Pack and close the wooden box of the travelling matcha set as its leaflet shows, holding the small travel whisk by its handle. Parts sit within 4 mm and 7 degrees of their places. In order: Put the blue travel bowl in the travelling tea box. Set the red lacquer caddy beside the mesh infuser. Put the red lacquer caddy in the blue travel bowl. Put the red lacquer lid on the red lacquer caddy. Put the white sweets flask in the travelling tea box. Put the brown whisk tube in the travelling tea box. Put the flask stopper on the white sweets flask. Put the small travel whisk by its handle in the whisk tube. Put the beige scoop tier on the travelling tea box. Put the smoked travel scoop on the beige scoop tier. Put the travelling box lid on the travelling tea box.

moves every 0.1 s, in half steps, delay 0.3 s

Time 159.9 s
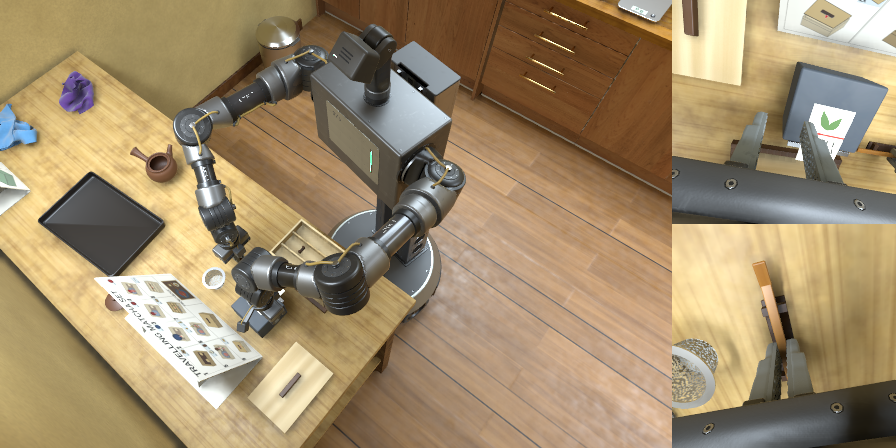C561 R402855411500600500564500577008e389750460 L437829354500600500425500567036e491733341

R543396490e518424496
R562410484e528436482
R584434477e536454469
R599452469e545468456
R607468466e553478445
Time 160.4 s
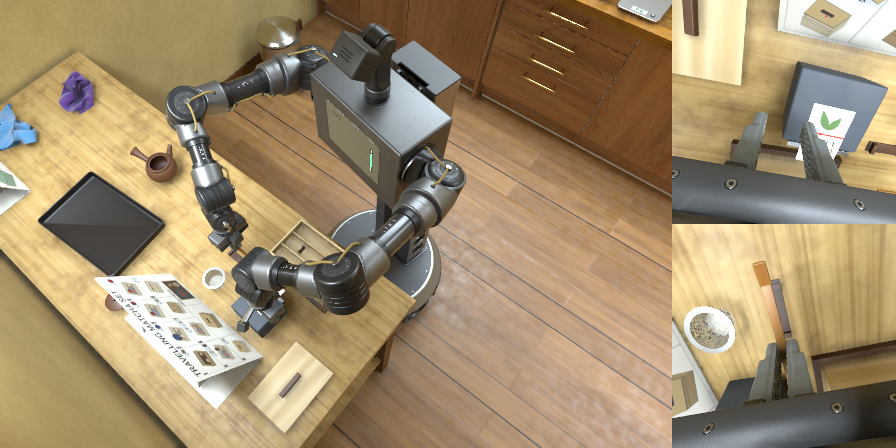C561 R409830409499600500564501577008e392732461 L437829355500600500425500567036e491733341

R609478466
R611484470500502498500
R616488473
R615492481
R614498490
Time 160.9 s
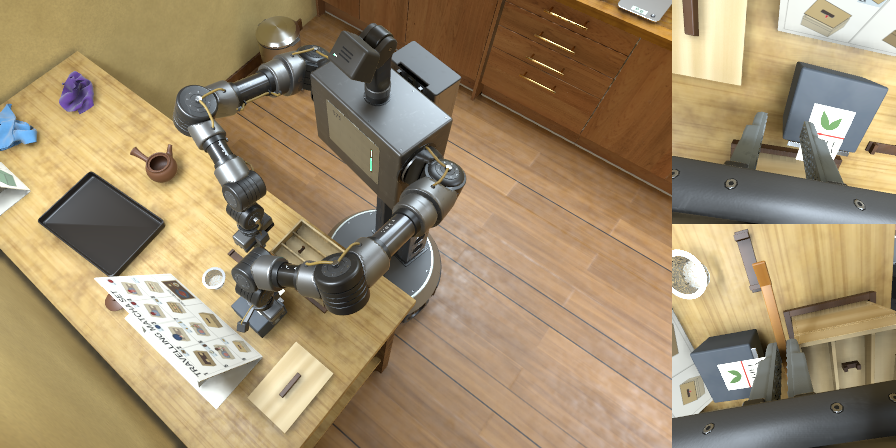C561 R433820401499600500564500577008e405727448 L437829354500600500425500567036e491733341

R601512503
R580530514
R550548516
R524558511e512536482
R507550505
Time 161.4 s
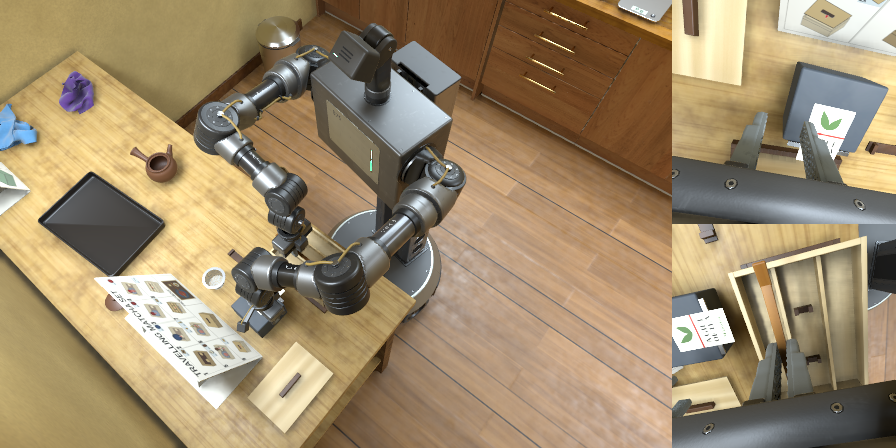C561 R459820398500600500564500577008e418729436 L437829354500600500425500567036e491733341

R500534502
hold
R500506500
hold
hold
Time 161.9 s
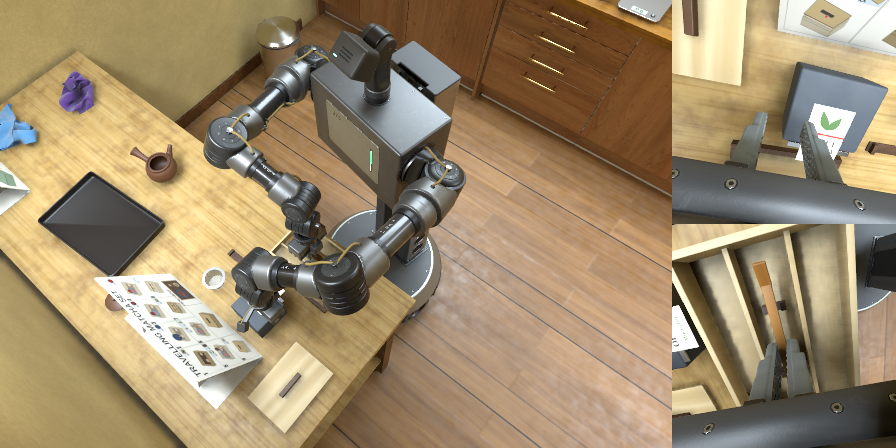C561 R464831400500600500564500576008e420736434 L437829354500600500425500567036e491733341

hold
R500500502
R500504502
R500508502
R500510500
R500510500
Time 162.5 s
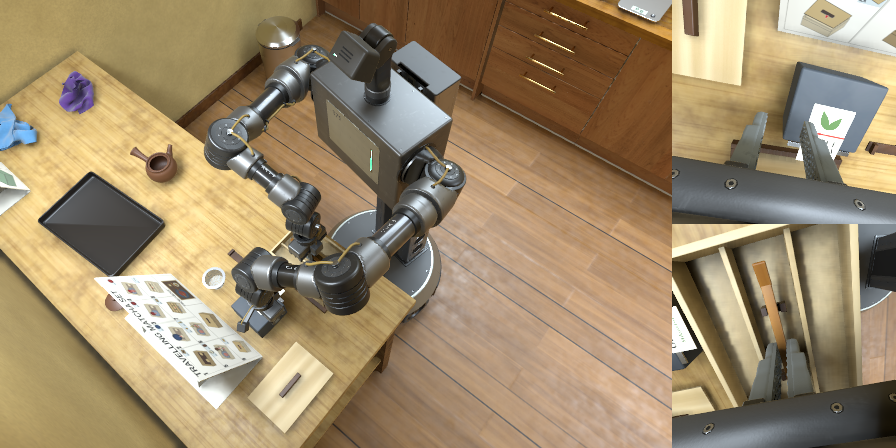C561 R464831400500600500564500577008e419736434 L437829354500600500425500567036e491733341

R500512500
R500510500
R500508500
hold
hold
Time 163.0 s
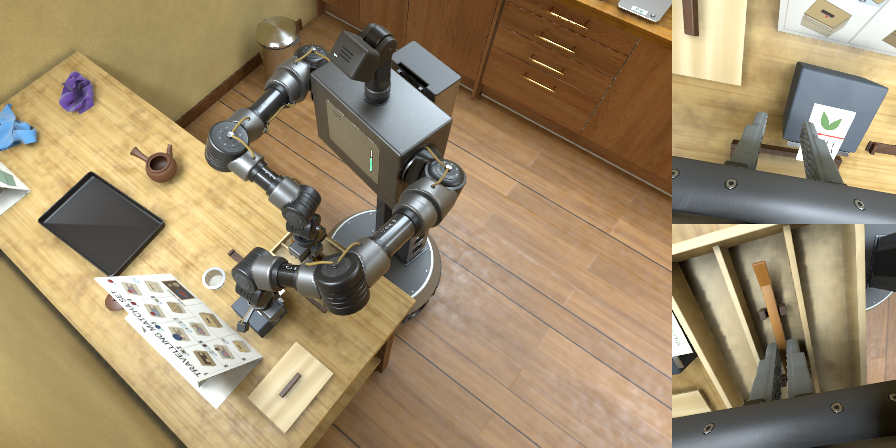C561 R464834400500600500564500577008e420739433 L437829354500600500425500567036e491733341

R500502502500498500509
hold
hold
hold
R500498500 L502500500
R500484500 L505502489
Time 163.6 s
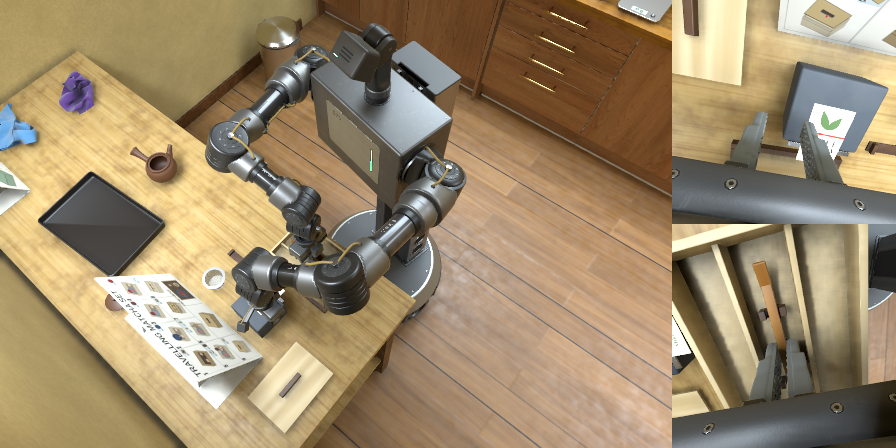C561 R464835400500600500564500577017e419739433 L437829354500600500425500567036e491733341

R498466500 L511506472
R496436502 L519514445
R491414507 L524520422500498500500
R473406524 L526524404
R451412543502500502500e463416557 L523524398500496500500
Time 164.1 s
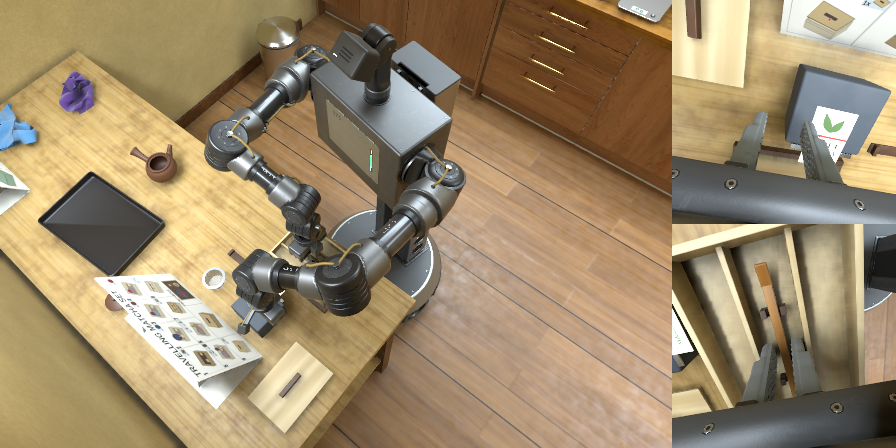C561 R464831401500600500564500577017e419735434 L438830351500600500425500567036e493734339

R435424557e457410572 L523524394
R426434566e448424583 L523526398e522534479
R420444571e435446591 L530534403498498500500
R418450571e434460597 L532546415e516548482
R418454571e440466598 L523554441e511552489
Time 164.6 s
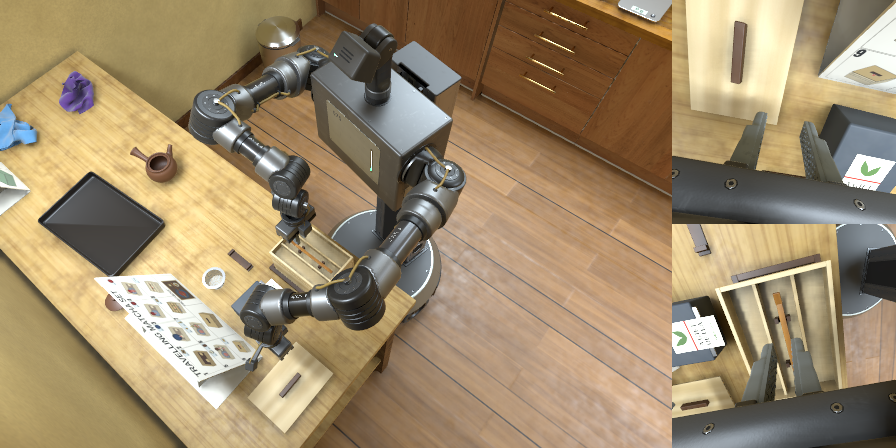C561 R454810409499600500564500577017e410716449 L444836327500600501424499565036e500740333

R420458571e446472600 L516556468500498500500e505552493
R431462561e457476588 L507542489
R444470552 L502528498
R460478535 L500514500
R475488521
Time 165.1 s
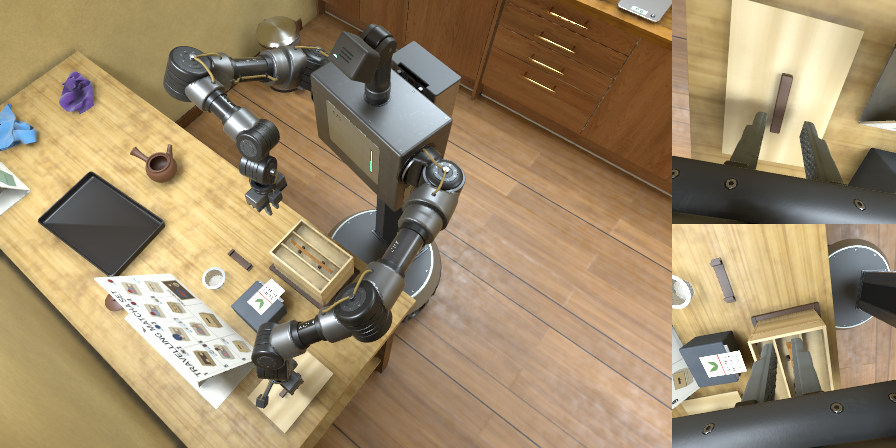C561 R435798426500600500564500577017e396708472 L449847312500600501423500564036e502751331

R489494509
hold
hold
hold
L498508498
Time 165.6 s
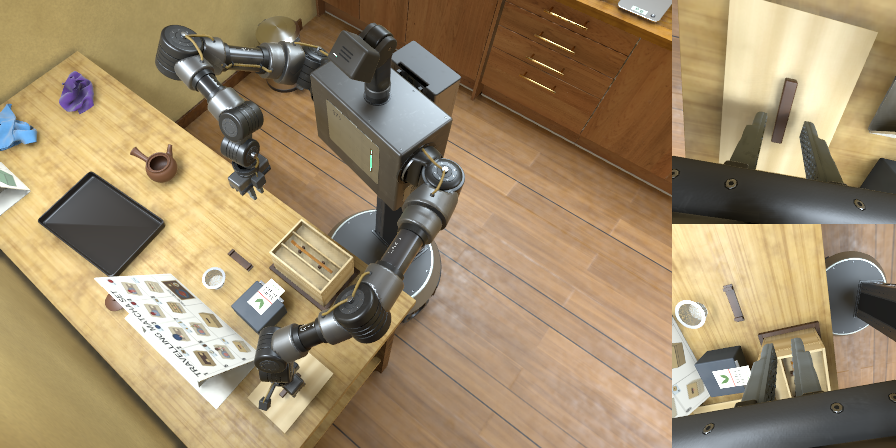C561 R427794433500600501564500577017e393706480 L449850312500600500423500564036e501752331

L500520498
L500532498
L500536498
L500530500
L500520500498500500500
L500508500
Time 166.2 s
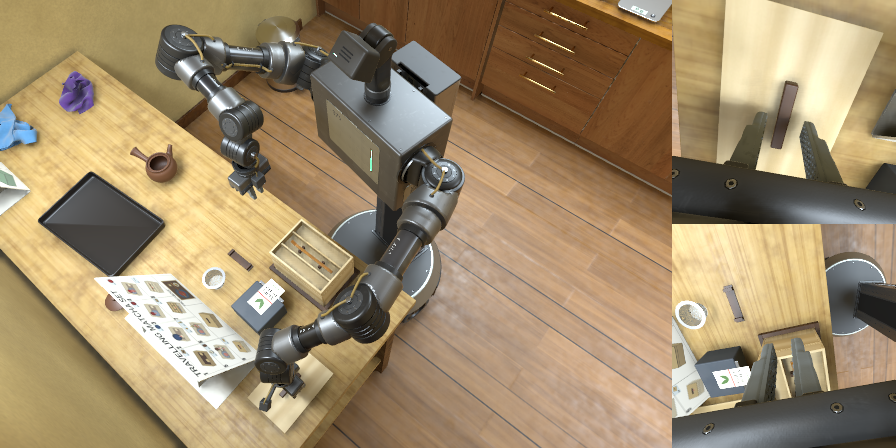C561 R427794433500600501564500577017e393706480 L449854311500600500423500564036e500756332

hold
hold
L500500500500500500473
hold
hold
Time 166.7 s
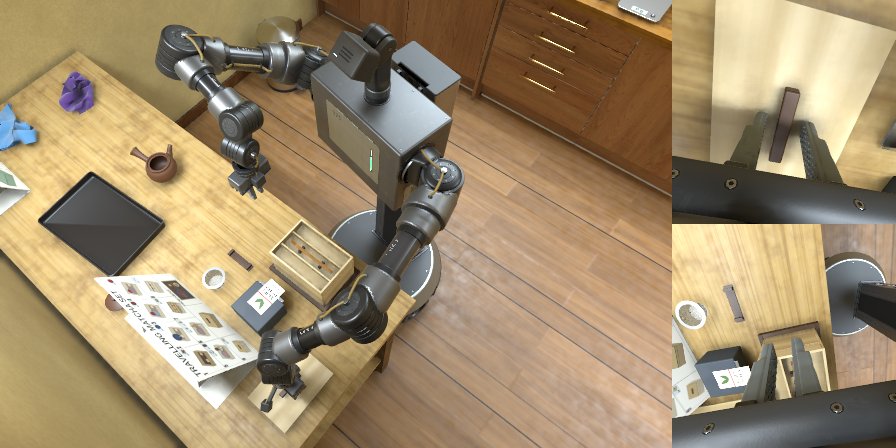C561 R427794433500600501564500577017e393706480 L449858312500600500423500564036e500758332

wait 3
L502500500500500500495
hold
hold
L500500500
L500498500
L500484500
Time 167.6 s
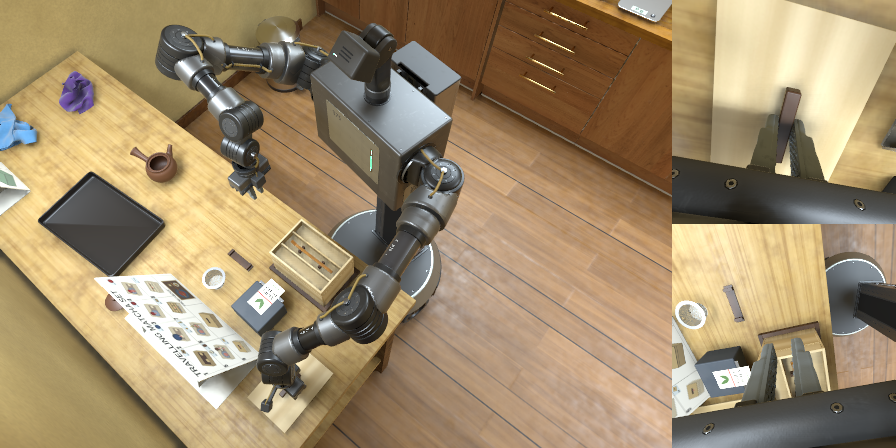C561 R427794433500600501564500577017e393706480 L449858311500600500423500564013e500758332

L501464504
L506436517500490500500
L514416534500480500500
L521406556500468500500
L525406571502462500500
L527410581502454500500e543444486
